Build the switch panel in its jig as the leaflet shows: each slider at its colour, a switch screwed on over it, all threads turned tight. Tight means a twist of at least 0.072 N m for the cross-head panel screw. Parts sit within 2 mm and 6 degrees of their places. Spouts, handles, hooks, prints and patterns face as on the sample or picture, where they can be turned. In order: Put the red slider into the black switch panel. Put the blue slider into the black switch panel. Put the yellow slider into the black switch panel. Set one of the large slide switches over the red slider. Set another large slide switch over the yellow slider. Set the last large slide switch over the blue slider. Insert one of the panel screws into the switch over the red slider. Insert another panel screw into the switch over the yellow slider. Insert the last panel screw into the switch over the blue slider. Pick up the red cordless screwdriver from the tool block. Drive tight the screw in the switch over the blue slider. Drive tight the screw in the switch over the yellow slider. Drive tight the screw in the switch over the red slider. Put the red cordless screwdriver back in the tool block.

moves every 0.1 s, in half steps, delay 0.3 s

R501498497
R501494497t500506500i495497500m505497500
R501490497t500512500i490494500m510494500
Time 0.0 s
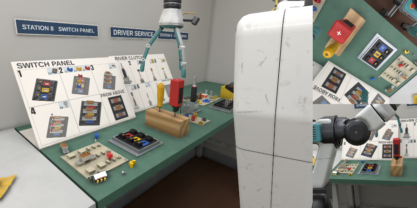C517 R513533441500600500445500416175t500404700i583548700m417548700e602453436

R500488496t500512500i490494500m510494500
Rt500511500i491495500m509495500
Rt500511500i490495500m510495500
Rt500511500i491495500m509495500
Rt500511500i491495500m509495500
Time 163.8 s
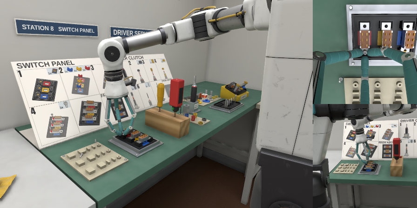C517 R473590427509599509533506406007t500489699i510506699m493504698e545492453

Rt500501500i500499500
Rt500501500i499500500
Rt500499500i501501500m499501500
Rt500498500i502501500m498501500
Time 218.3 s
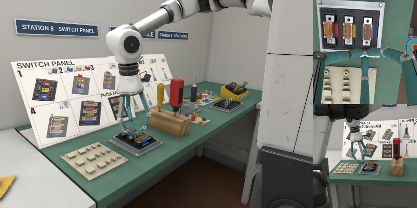C517 R486583412508599510536506407008t500489699i509505700m493504699e543468451

hold
hold
R499500498505500496500
R499504498510500492500
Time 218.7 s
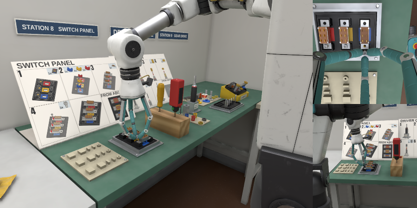C517 R487585412508599510533507406008t500489699i509505700m493504699e543469451

R499506496515500488500
R499508496516500486500e449512478
R500508496517500483500e453522481
R501508497518500485500e452526480
R501508497515500488500e464520484
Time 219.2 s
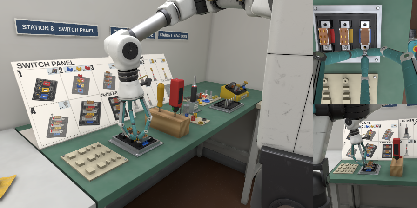C517 R487586413512598514533509406008t500489699i509505700m493504699e539469449

R499508498
R501508497
R501506497
hold
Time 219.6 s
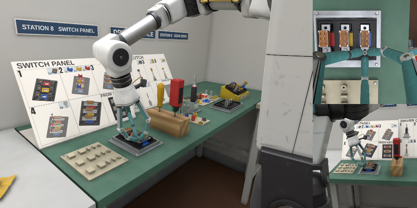C517 R488588413520595523534516407008t500489699i509505700m493504699e531472446

R500502496
hold
R499500496
R499498496498500501500
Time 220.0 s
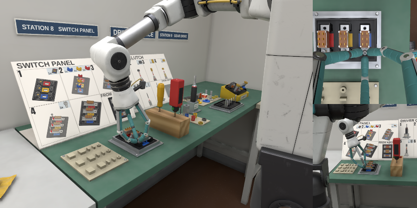C517 R488589413521594525534517407008t500489699i509505700m493504699e529473445

R499498498497500503500
R502498499492500507500
R505498502487500511500
R508496505484500514500
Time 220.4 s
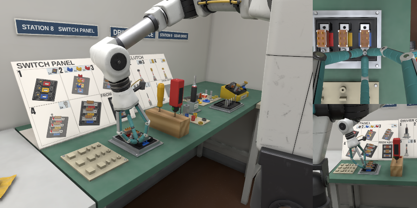C517 R488589413521595525534516407008t500489699i509505700m493504699e529474445

R508496505484500514500
R506496504486500514500
R505498502489500511500
hold
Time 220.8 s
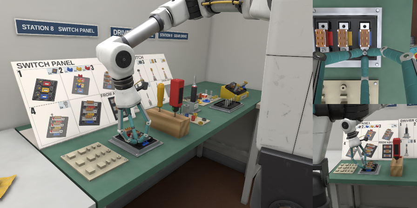C517 R488590413516597519533512406008t500489699i509505700m493504699e535474448

R502498499497500503500
hold
hold
hold
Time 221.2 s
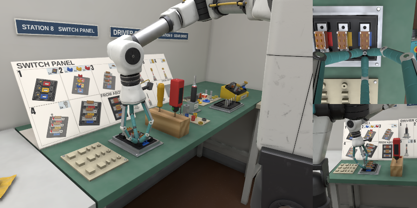C517 R488590414510599512533508406007t500489699i509505700m493504699e544475452

Rt500501500i499499500
Rt500501500i500499500
Rt500499500i501501500m499501500
Rt500498500i502501500m498501500
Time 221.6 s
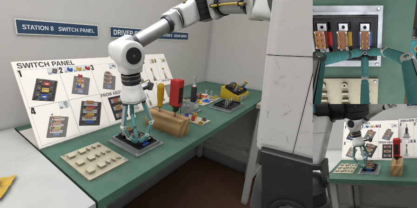C517 R488590414509599511533507406007t500489699i509505700m493504699e544475452

Rt500497500i503501500m497502500
Rm498501500
Ri502501500
hold
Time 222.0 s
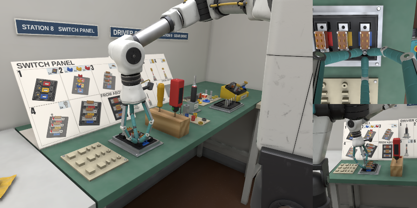C517 R488590414509599511533507406010t500487700i510506700m492505699e544475452

Rt500501500
R500498496m498501500
hold
Rt500499500
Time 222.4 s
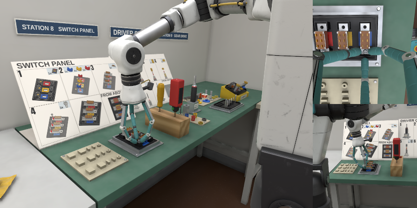C517 R488590414509599511533507406014t500486700i513507700m490506699e544475452

Rt500499500
hold
Rm500500501
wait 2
R499490496
R498480494
R498458494
R499434496
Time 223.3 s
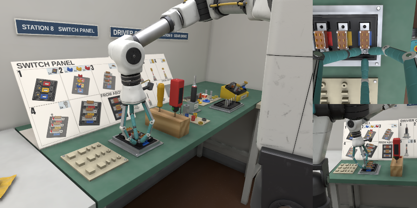C517 R488590414509599511533507406016t500485700i513507700m488507700e544475452

R499404498e526450501
R504380499t500498500i501501500m498501500
R511366502t500492500i506504500m493504500
R524366508498502501500t500487500i511507500m488507500
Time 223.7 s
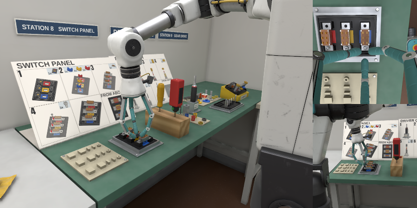C517 R488582414509599511532508406016t500485700i513507700m488507700e545472452

R551380522497508503500t500484500i514508500m486508500
R575394534496512506500t500484500i515509500m485509500
R598412546496516506500t500486500i514508500m487508500e659494515
R613422552494518507500t500491500e678512508
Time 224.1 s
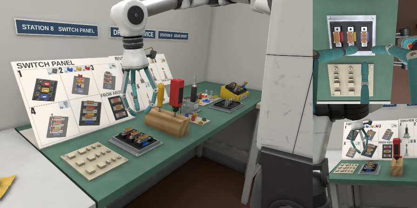C517 R490561415508599511532507405037t500474700i521512700m479512700e553462453

R621428555494518507500
R622430557494518507500
R621434555493518505500
R615440551493518505500
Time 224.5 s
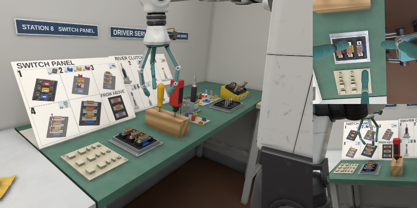C517 R506546423505600507523506403072t500458700i537521700m464521700e578460456

R600462544493516505500
R579484535495512504500
R557506526498508501500
R539522518499506498500
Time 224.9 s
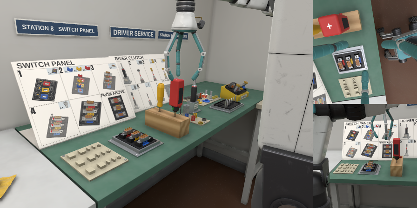C517 R526535433501600502512502401073t500457700i537521700m464521700e608470453

R525536510499504498500
R517546506500504500500
R511558502
R506568500
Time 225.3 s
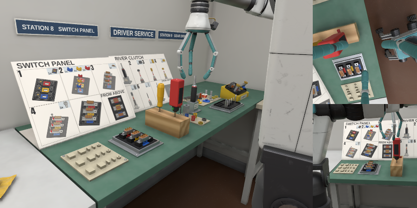C517 R536537437500600500507500400073t500457700i537521700m464521700e621480448

R503574497
R501578497
R500576500
R499570509
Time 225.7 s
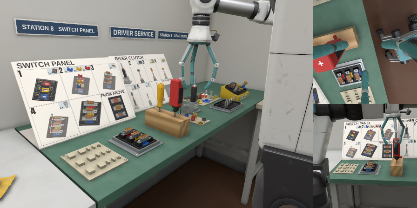C517 R538547438499600500506500400073t500457700i537521700m464521700e625483446

R498554529
R496538546
R495522549
R496510542
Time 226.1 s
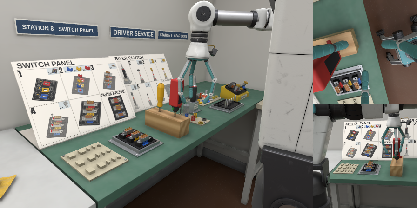C517 R537560440500600500506500400073t500457700i537521700m464521700e626485446

R498502524
hold
hold
R499498498
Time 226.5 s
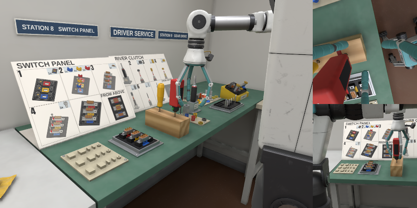C517 R537564448499600499506499400073t500457700i537521700m464521700e626485446

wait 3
R494498500
R484500504
R468504512
R456506519
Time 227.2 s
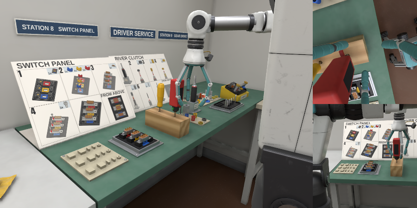C517 R537564449499600500506500400073t500457700i537521700m464521700e625485446

R447508524
R447506524
R456504519
R467502514
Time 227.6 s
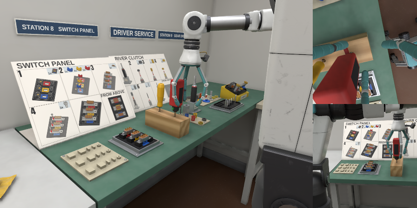C517 R532565451499600500506500400073t500457700i537521700m464521700e621483449

R481500507
hold
hold
hold
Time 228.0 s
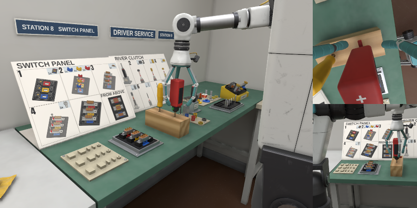C517 R524567454500600500506500400073t500457700i537521700m464521700e612480452

Rt500503500i497498500m503498500
Rt500505500i495497500m505497500
Rt500505500
Rt500505500i495497500m505497500
Rt500505500i495497500m505497500
